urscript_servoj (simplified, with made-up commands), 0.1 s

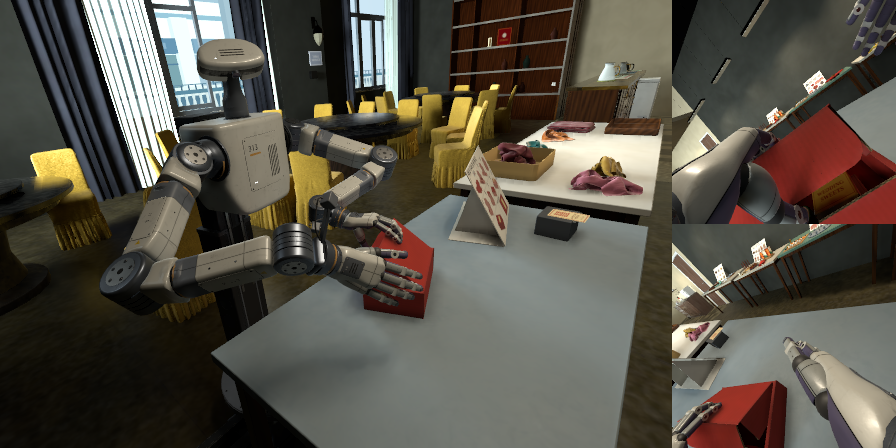R joints 38 55 -32 98 97 -56 47, 567 -198 223, -17 87 -47, 96 4 -28, 30, tips 56 104 74, 27 143 97, 4 153 102, -17 145 98, -40 123 85. L joints 71 19 -109 121 -6 -110 109, 498 26 134, 58 8 -81, -80 -10 -59, 82, tips 16 -1 125, 21 -98 126, 4 -97 125, -12 -97 121, -28 -95 107. Torso joints 694. Base. Camera 830 -783 597, -47 79 -40, 87 48 -8
right: servoj([0.6563, 0.9596, -0.5566, 1.7163, 1.6993, -0.9839, 0.8126])
right: rq_move(176)
right: set_thumb([0.056, 0.104, 0.074])
right: set_index([0.027, 0.143, 0.097])
right: set_middle([0.004, 0.153, 0.102])
right: set_ring([-0.017, 0.145, 0.098])
right: set_little([-0.040, 0.123, 0.085])
left: servoj([1.2416, 0.3303, -1.9050, 2.1089, -0.1033, -1.9242, 1.9046])
left: rq_move(38)
left: set_thumb([0.016, -0.001, 0.125])
left: set_index([0.021, -0.098, 0.126])
left: set_middle([0.004, -0.097, 0.125])
left: set_ring([-0.012, -0.097, 0.121])
left: set_little([-0.028, -0.095, 0.107])
set_torso([0.694])
set_base([0.000, 0.000, 0.0000])

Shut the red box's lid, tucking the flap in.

right: servoj([0.6568, 0.9602, -0.5565, 1.7171, 1.6993, -0.9842, 0.8134])
right: set_index([0.027, 0.144, 0.097])
right: set_ring([-0.017, 0.144, 0.098])
right: set_little([-0.040, 0.123, 0.086])
left: servoj([1.2526, 0.3487, -1.8260, 2.1328, 0.0356, -1.8978, 1.8755])
left: rq_move(0)
left: set_thumb([0.016, 0.014, 0.122])
left: set_index([0.021, -0.102, 0.125])
left: set_middle([0.004, -0.105, 0.125])
left: set_ring([-0.012, -0.104, 0.121])
left: set_little([-0.028, -0.104, 0.102])
set_base([0.000, 0.000, 0.0002])
